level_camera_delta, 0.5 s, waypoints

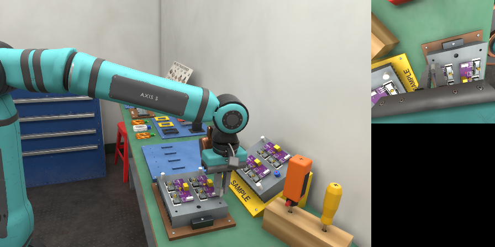R 111 421 595, 0 100 1, -95 0 -30, 11. Base. Camera 497, 1 36 93, 100 -3 0

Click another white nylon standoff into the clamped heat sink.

R500513494499500500489 B500500500
